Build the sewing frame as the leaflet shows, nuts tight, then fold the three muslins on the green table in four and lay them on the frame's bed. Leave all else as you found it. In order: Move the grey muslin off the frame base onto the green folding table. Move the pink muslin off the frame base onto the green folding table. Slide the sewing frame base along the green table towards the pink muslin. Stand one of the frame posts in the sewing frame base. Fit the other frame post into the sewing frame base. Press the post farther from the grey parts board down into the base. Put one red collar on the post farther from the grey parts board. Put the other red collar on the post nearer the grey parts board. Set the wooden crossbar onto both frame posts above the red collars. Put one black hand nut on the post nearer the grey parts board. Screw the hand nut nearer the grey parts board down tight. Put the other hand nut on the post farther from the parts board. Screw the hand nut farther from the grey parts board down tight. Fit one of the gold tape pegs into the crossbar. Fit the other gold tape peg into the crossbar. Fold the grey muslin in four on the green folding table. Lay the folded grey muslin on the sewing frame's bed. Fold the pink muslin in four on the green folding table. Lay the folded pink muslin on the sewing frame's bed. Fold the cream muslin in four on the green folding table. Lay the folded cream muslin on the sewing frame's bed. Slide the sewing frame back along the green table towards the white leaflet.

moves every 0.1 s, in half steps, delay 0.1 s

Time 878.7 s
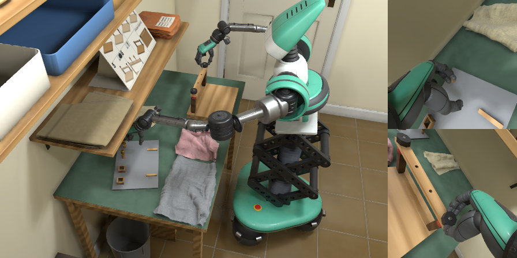C543 R518779690499600500404499473027t515524624i525567626m506566625r491541558l479540552e618748726 L432806565500600500587500450047t515484625i523423625m506422625r490460566l479461560e528740518

R502500500500536500500t505532488i497482494m500485493
R502500502500536500500t507536486i496480493m500483492l500501499
R500500502500536498500t510539484i496479492m499480491r500501499l500501499
R500500502500530498500t512538484
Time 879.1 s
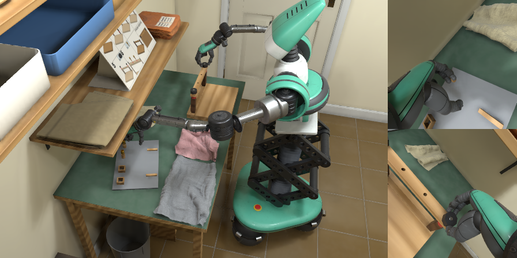C543 R518779689499600500400499497026t509525624i525566625m507567625r490541557l478541551e618747726 L432806565500600500587500450047t515484625i523423625m506422625r490460566l479461560e528740518

R501500504500516500500t514538484r500502499
Rt516539484
hold
Rt518538483i495479492
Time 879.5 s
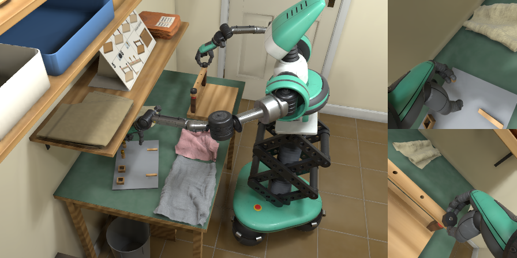C543 R518779689499600499400499506025t507526623i525565625m506567625r490543556l478542551e617748726 L432806565500600500587500450047t515485625i523423625m506422625r490460566l479461560e528740518

R503500504500508500500
R502500502500520498500
R500500502500528498500t518539483
R500500502500532500500
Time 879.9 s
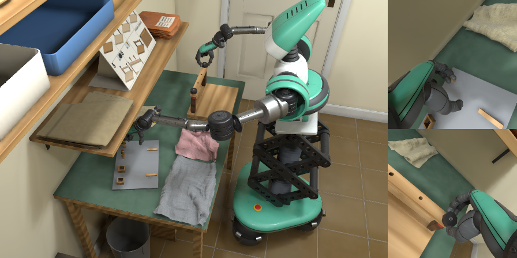C543 R518779689499600499401499514026t508525623i524565625m506567625r490543556l478542551e617749726 L432806565500600500587500450047t515484625i523423625m506422625r490460566l479461560e528740518

R502500502500526500500
Rt519539482m499479490
Rt519540482m500482491
hold
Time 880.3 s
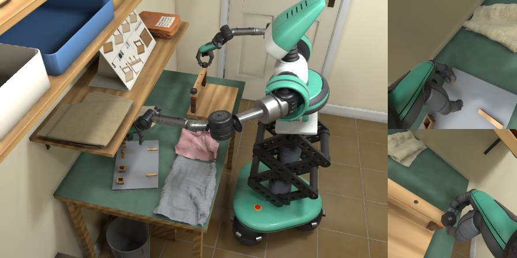C543 R518779690499600499404499527025t510525624i524566625m504565625r490543556l478542551e615750726 L432806566500600500587500450047t515484625i523423625m506422625r490460566l479461560e528740518

R500500498
R500500498500508500500t519539482i496476491m500483492
R499500496500518498500
R499500496500526498500
R499502496500530500500
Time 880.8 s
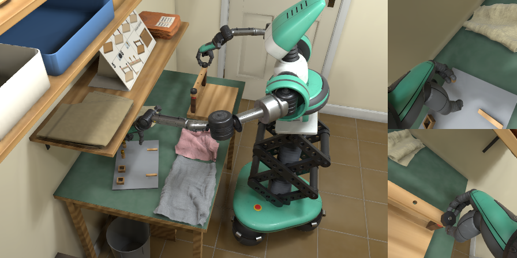C543 R518779690499600500405499531025t511525624i525566626m505565624r490543556l478542551e613751725 L432805566500600500587500450047t515484625i523423625m506422625r490460566l479461560e528740518

R501500496500524500500
R501500496500514500500
hold
hold
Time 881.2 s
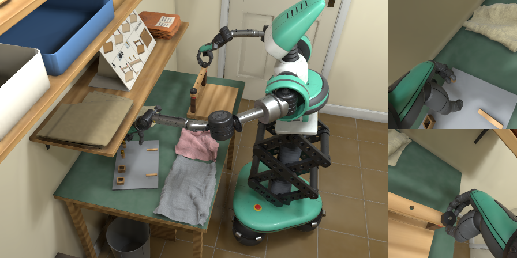C543 R518779690499600500410499544024t510526623i525566626m505564624r490543556l478542551e610753724 L432806566500600500587500450047t515485625i523423625m506422625r490460566l479461560e528740518

R499500496500512498500t520539482i495475490
R499500496500520498500
R499502496500524500500
R499502496500524500500
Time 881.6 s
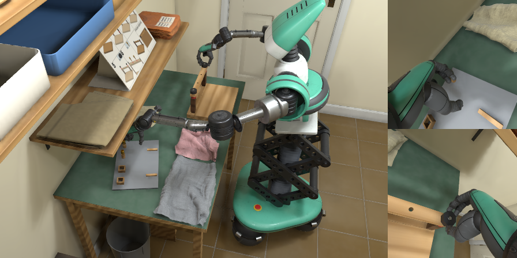C543 R518779690499600500413500549024t510526623i524567626m505564624r490543556l478542551e609753724 L432805566500600500587500450047t515485625i523423625m506422625r490460566l479461560e528740518

R501500496500518500500
hold
hold
Ri498473490m501488495
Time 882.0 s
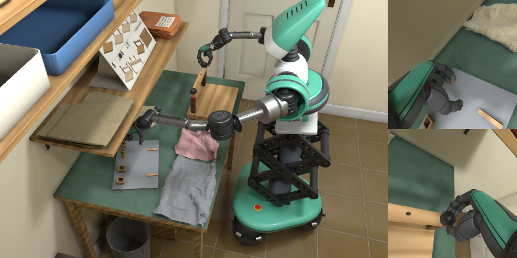C543 R518779691499600500419499558022t512527623i523567626m505561623r490543556l478542551e607754723 L432805566500600500586500450047t515484625i523423625m506422625r490460566l479461560e528740518

Ri498472489m501492496
Rt513528490i497478493m500494498
Rt502509498i495490498m499500500
Rt497497500i496498500m499505502
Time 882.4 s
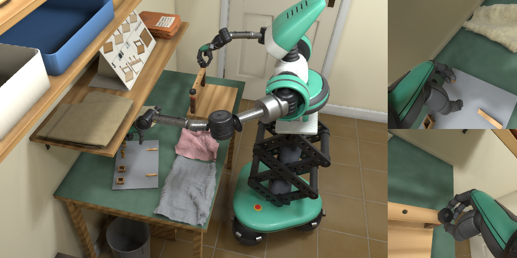C543 R518779691499600500419499559017t517530623i528570626m506555620r490543556l478542551e606755723 L432805566500600500587500450047t515484625i523423625m506422625r490460566l479461560e528740518

Rt498496500i498499499m500506501
Rt499496500i498499499m500506501
Rt500496500i498499499m500506502
Rt500493500i498501499m500511503r500499501l500499501
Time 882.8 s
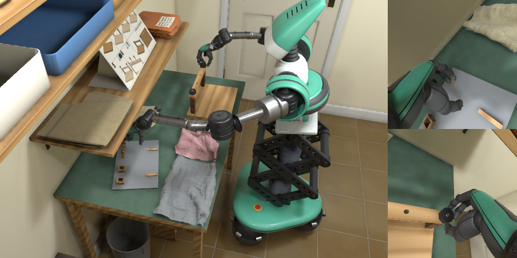C543 R518779690499600500420499559024t514527623i524574626m504558621r490543556l478542551e606755723 L432805566500600500587500450047t515484625i523423625m506422625r490460566l479461560e528740518

Rt501490501i499506499m501521504r500500503
Rt501489501i499509499m501526504r500499504l501498505
Ri501506500m502516502r500500505l501499504
Ri501501500m501504501r500498506l500500505
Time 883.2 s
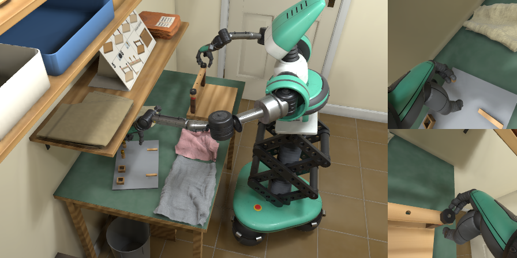C543 R518779690499600500419499559046t515517624i523580625m505577625r490543558l478540552e606755723 L432806565500600500587500450047t515485625i523423625m506422625r490460566l479461560e528740518

Rm501497500r500499503l500499504
Rr500500502l500499504
Ri500499500r500500502
hold
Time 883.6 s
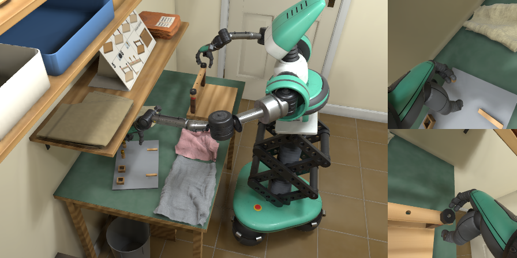C543 R518779690499600500419499559053t515513624i524581625m506581626r490541564l478539559e606755723 L432806566500600500587500450047t515484625i523423625m506422625r490460566l479461560e528740518

R500500500
Rr500499501
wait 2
R500498498500488500500
R500498498500478500500
R500498498500468500500
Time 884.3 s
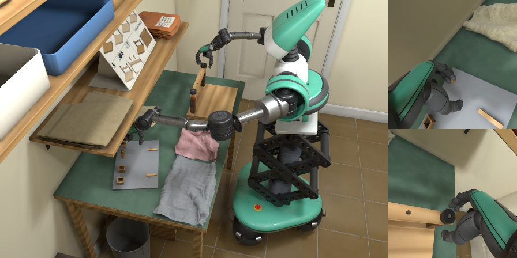C543 R518779690499600500418499557052t515513624i524580625m506580625r490540566l478539560e606755723 L432806566500600500587500450047t515484625i523423625m506422625r490460566l479461560e528740518

R498498498500462500500
R498498498500460500500
R498500498500460500500
R498500498500460502500
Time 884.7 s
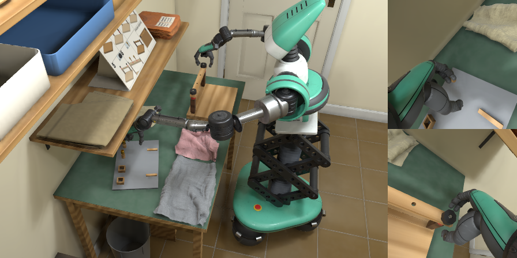C543 R517779689500600500406500534052t515513624i524580625m506580625r490540566l478539560e611752725 L432806566500600500587500450047t515484625i523423625m506422625r490460566l479461560e528740518

R498498498500462502500
R498498498500466500500
R498498500498472500500e511486504
R500500500498484500500
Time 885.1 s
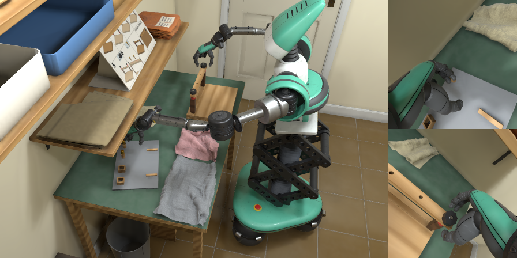C543 R517779689500600500400500507052t515513624i524580625m506580625r490540566l478539560e615750725 L432806566500600500587500450047t515484625i523423625m506422625r490460566l479461560e528740518

hold
hold
hold
Rt500505501i500495500m500495500
hold
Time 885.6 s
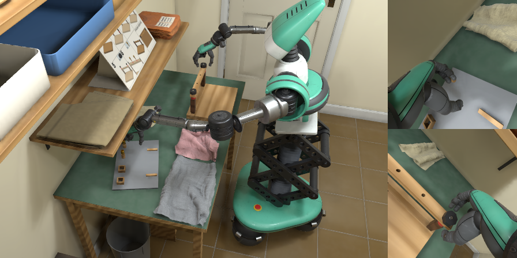C543 R517779689500600499400500500052t515513624i524580625m506580625r490540566l478539560e616749726 L432805566500600500587500450047t515484625i523423625m506422625r490460566l479461560e528740518

Rt500505500i500495500m500495500
Rt500505500i500495500m500495500
Rt500504500i500495500m500495500
Rt500504500i500495500m500495500
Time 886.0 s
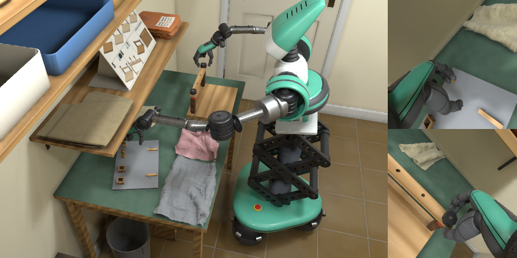C543 R517779689500600499400500500041t515519625i524574626m506574625r490540566l478539560e616749726 L432806566500600500587500450047t515484625i523423625m506422625r490460566l479461560e528740518

Rt500505500i500494500m500495500
Rt500505500i500494500m500494500
Rt500505500i500494500m500494500
Rt500509498i499496499m500496498
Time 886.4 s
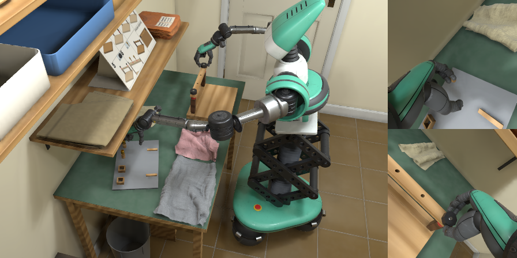C543 R517779689500600499400500500031t515523625i524568626m506569626r490540566l478539560e616749726 L432806566500600500587500450047t515484625i523423625m506422625r490460566l479461560e528740518

R500500500t502525492i498490496m499490495r500500497l501501498
Rt504538484i498483493m499484492
Rt505539483i498480493m499482492r500500497l501501497
Rt505539483i497479493m500480491r500500497
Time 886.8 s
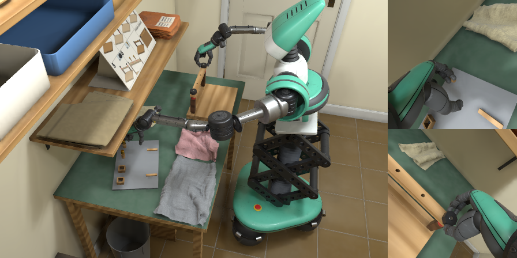C543 R517779689500600499400500500026t515526624i524568625m506568625r490540563l479540558e616749726 L432806566500600500587500450047t515484625i523423625m506422625r490460566l479461560e528740518

Rt504538484r500500497l500500498
Rr500500497l500500498
Rt504538483r500500497l500500498
hold
Ri497479493r500501497l500501498
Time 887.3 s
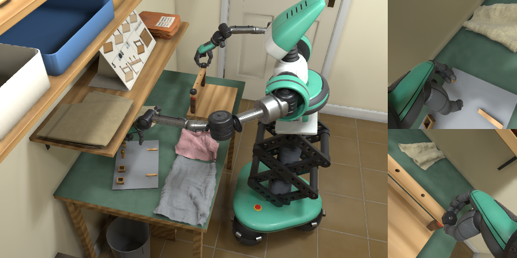C543 R517779689500600499400500500026t515526624i524567625m507568625r490540559l479540554e616749726 L432806566500600500587500450047t515484625i523423625m506422625r490460566l479461560e528740518

R500498500500504500500
R502498500500510500500
R502498502500518500500r499501499l500501498
R504498501500522500500
R503498504500524500500
